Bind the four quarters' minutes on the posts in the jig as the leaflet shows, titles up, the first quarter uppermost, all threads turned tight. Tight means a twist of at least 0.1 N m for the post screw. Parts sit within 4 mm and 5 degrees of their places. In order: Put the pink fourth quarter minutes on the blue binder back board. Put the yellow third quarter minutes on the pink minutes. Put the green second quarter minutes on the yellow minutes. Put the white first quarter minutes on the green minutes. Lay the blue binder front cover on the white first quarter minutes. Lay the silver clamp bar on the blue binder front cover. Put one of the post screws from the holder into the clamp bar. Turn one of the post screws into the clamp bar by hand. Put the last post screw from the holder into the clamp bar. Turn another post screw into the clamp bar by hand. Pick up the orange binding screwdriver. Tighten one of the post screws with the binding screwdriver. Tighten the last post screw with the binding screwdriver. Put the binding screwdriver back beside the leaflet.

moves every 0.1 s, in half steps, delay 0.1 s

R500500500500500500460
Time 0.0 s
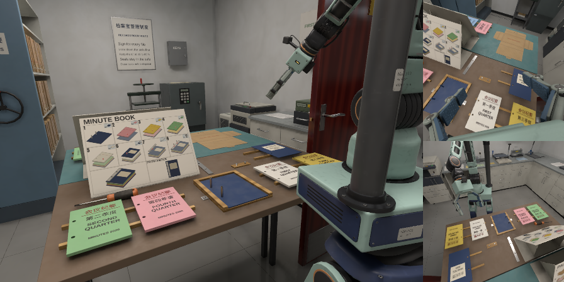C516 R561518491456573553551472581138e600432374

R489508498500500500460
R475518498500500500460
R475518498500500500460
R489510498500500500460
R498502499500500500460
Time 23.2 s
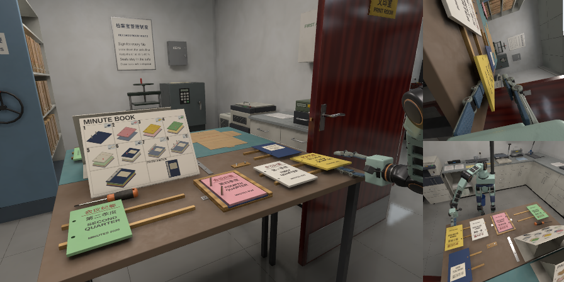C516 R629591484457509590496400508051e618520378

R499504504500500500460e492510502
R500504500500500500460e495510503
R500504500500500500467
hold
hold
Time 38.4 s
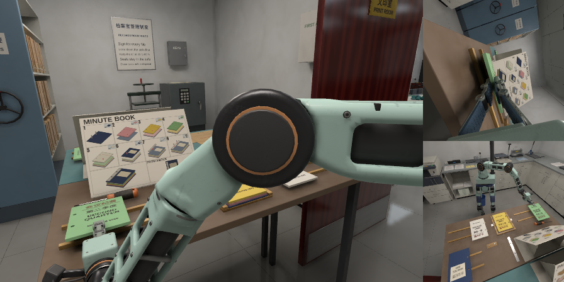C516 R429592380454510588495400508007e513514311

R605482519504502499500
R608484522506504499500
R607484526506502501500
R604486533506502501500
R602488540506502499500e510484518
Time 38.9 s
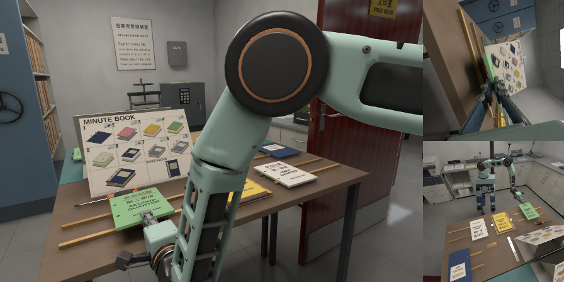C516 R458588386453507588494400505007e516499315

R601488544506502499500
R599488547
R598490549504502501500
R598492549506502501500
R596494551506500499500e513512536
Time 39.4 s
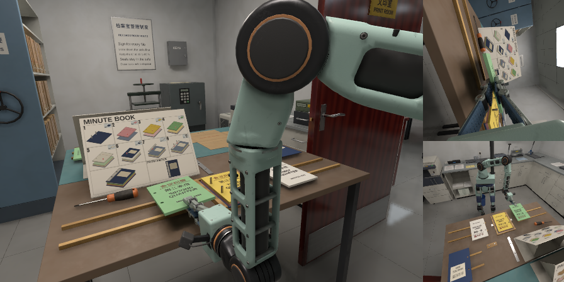C516 R485585397453505588493400502007e521495323

R593496556506500499500e513516538
R586496562e519518545
R583498567506502499500e522520550
R582498571506502499500e524524552
R580498572506502501500e527526553
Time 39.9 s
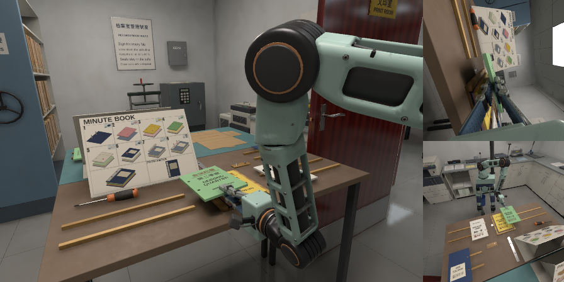C516 R510584413452502588492400498007e525498335

R568500562e525522546
R552500547e520518534
R529498526502502500500e510510516
hold
hold
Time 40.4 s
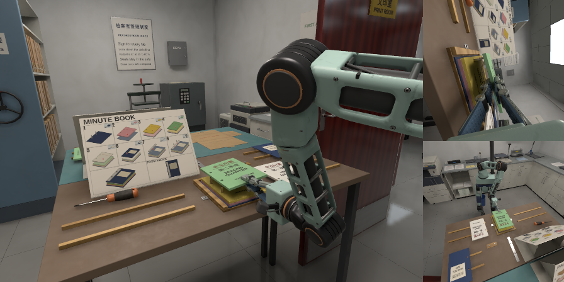C516 R526584427452500588491400495007e531503345

hold
R498506500502498500500
R498512500504498499500
R498514500
R496514499504500501500
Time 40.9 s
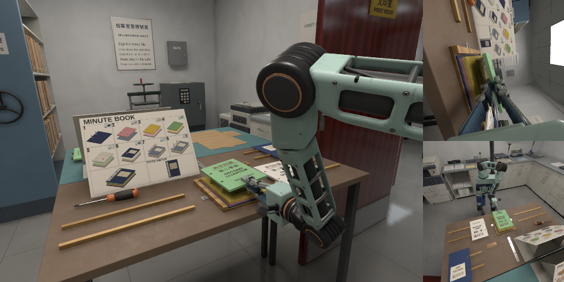C516 R526586428452500588491401494007e531505345

R498510499
R500508500
R502504501500498500500
hold
R504502501
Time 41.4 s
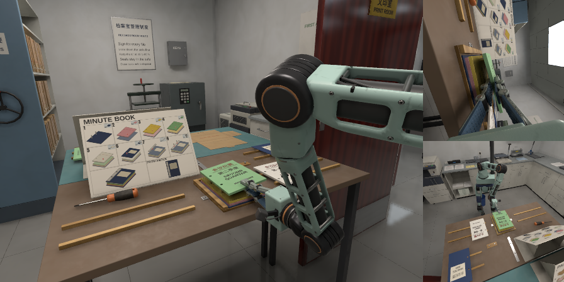C516 R525588428452498587491401493007e531509346

R504502501
hold
R500502502
R501504504
hold
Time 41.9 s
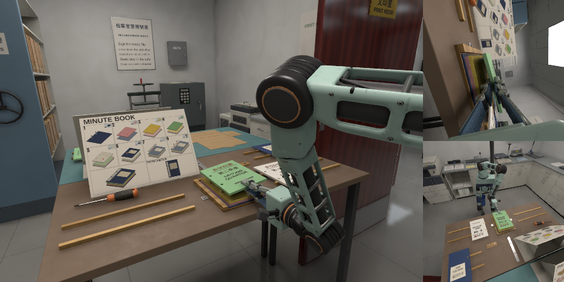C516 R526588428451498587492401493007e531509347

R498500500
R498502499
hold
hold
R500498498
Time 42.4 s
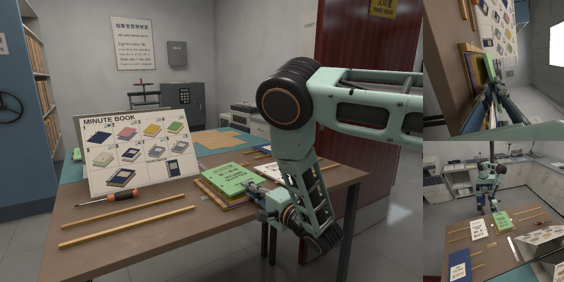C516 R526590428452499587490401493007e531510347

hold
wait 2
R500500500497500503500
R500502500493500506500
R500504500493500506500
R500506500493500506500
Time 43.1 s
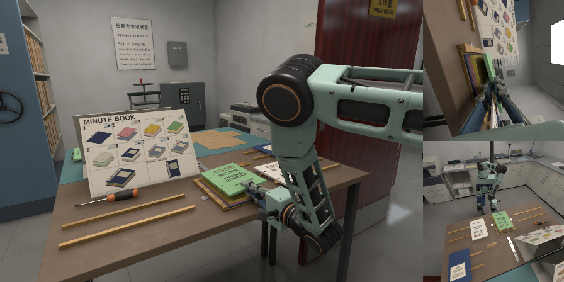C516 R526590428452501588493400497007e532508347

R500506500491500506500
R500502500491500504515
R500496500488500501500
R501494498485500495500
R501496498482500492500e503452485
